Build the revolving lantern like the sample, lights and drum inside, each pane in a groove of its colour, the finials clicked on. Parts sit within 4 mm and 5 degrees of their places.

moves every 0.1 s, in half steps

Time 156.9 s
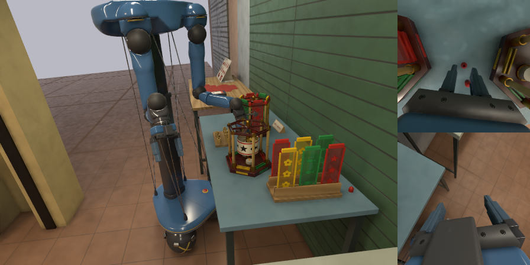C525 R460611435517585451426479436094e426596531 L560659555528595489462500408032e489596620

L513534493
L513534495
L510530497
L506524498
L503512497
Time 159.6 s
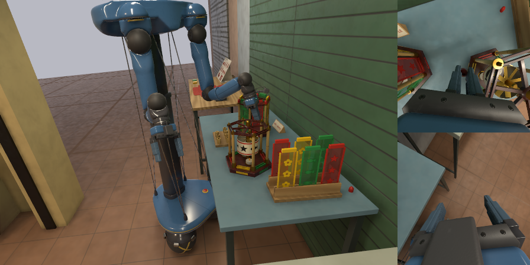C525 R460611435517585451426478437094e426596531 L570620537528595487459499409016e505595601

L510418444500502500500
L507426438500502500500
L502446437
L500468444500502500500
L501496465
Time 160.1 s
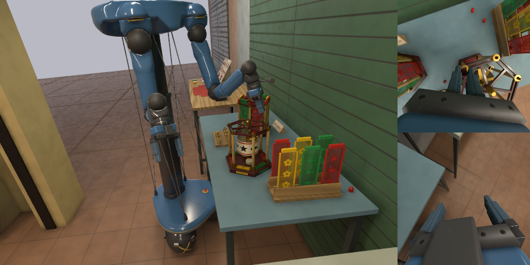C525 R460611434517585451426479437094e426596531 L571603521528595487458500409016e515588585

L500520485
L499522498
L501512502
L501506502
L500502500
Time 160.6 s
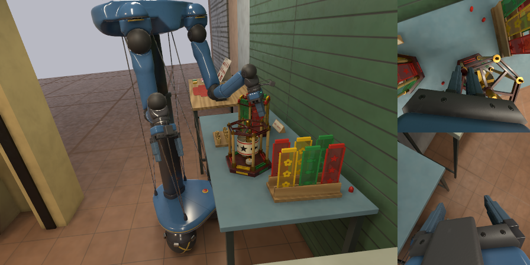C525 R460611435517585451426478436094e426596531 L571607519528595486457500410016e515589585

hold
hold
hold
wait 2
L498502501
L496506501502500501500
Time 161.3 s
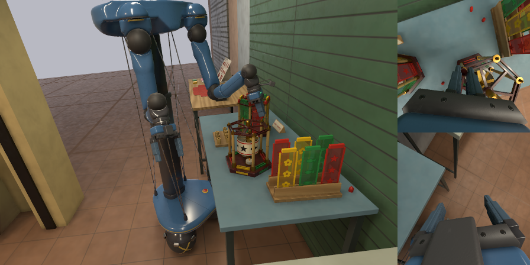C525 R460611435517585451426479436094e426596531 L571607519528595486457500410016e515589585

L496508501
L498510501
L500512500
L500510500
L501510502
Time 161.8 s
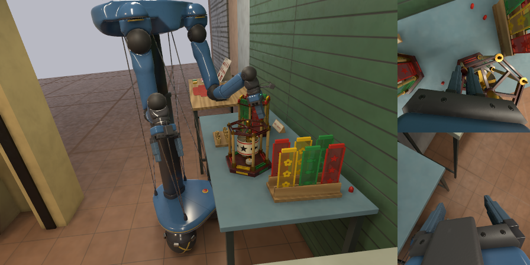C525 R460611435517585451426479436094e426596531 L571610519528595487457500410016e514589586

L500512500
L500512500
L498510501
L499514502
L501518502
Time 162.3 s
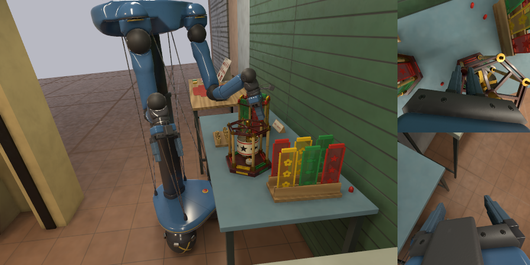C525 R460611435517585451426479437094e426596531 L571612519528595487457500410016e513589586

L501522502
L501528502
L501530502
L502502499501500502500
L502498501
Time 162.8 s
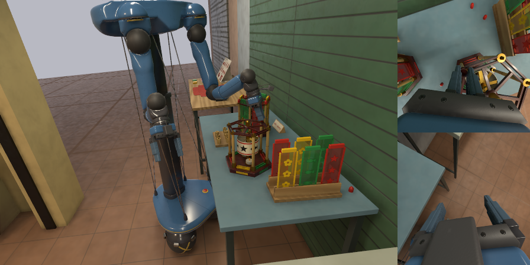C525 R460611435518585451426479437094e426596531 L570612519529595486457500410016e513590587

L504500499
hold
hold
L498500501500500500500
L500500500502500499516
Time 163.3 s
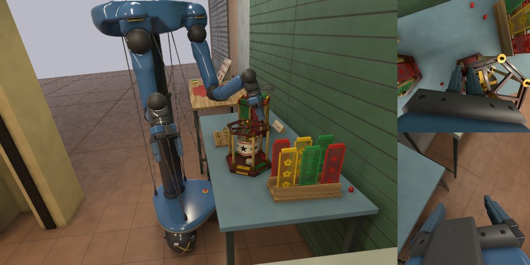C525 R460611435517585451426479437094e426596531 L571612519528595486457500410016e513590587

L501500502502500501500
hold
hold
hold
L498498501
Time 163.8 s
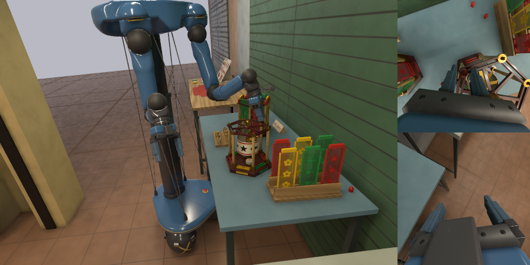C525 R460611435517585451426479436094e426596531 L571612519527595487457500410032e513590586

hold
hold
L500496500
L495482503
L489464505
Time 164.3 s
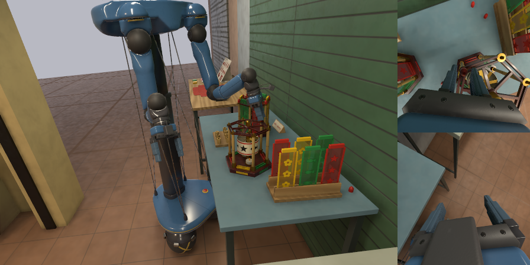C525 R460611435517585451426479436094e426596531 L570611519527595487457500410032e513589586

L485452506
L487452507
L499472513497490505500
L514496521494480508500
L534510543490474511500
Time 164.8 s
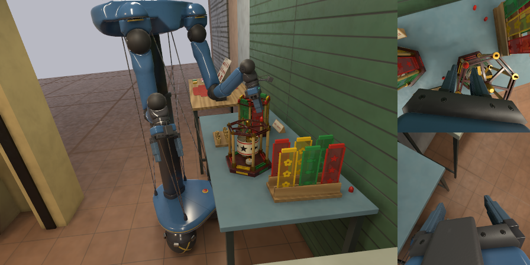C525 R460611434517585451426479436094e426596531 L569602522526596487462498407032e515589585

L550514563491472513500
L560516577493472512500
L561516581493472512500
L559516582494474510500
L561516581496476509500
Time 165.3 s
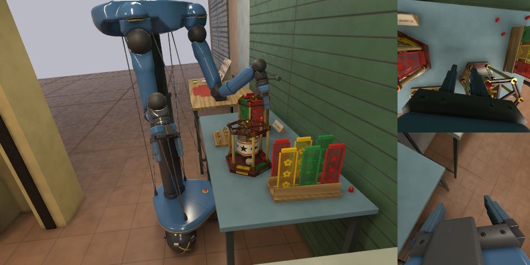C525 R460611435517585451426479436094e426596531 L583606541519597485489487401032e520590594

L560516579497476511500
L560516579497474513500
L559518582497474513500
L559520582497476511500
L557520584497476511500
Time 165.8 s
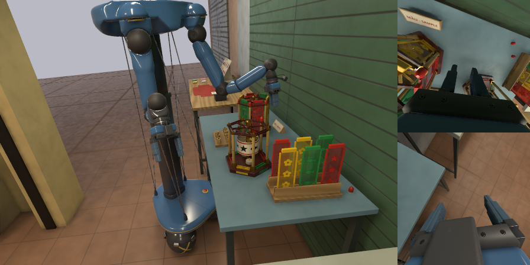C525 R460611435517585451426479436094e426596531 L602612565510598485516483403032e529588601

L553520585495474512500
L551520584495474512500
L546522587497474511500
L540522589497474511500
L533526593497472511500
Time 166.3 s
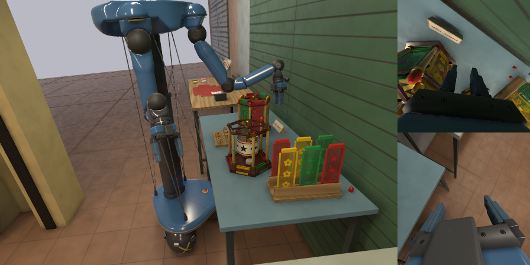C525 R460611435517585451426479436094e426596531 L615618590502598482542483411032e538585610

L522528593497470511500
L513530596495470512500
L498532596494472510500
L485536593496472509500
L471538588497470511500
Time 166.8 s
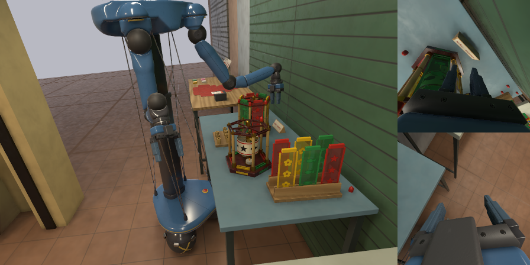C525 R460611435517585451426479436094e426596531 L617626614497597477565484425032e540583620

L460540583497470511500
L448542578496470509500
L438544570496470509500
L431546561498470509500
L427548552498470509500
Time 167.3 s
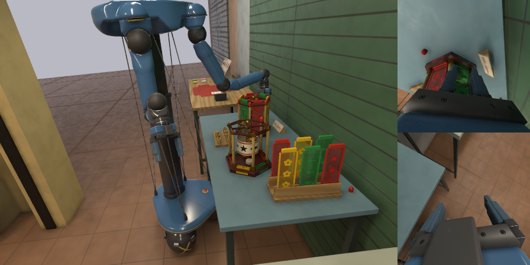C525 R460611435517585451426479436094e426596531 L602639637495596472586489451032e529588627

L422548541498470509500
L418548534501470510500
L414548529501470510500
L417546522500472508500
L429538514500476506500
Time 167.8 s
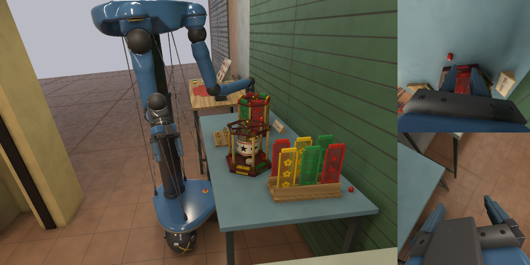C525 R460611435517585451426479436094e426596531 L579653646496595469597497477032e512594625

L447528510502482506500
L467518507501490504500
L485510504501496502500
hold
hold
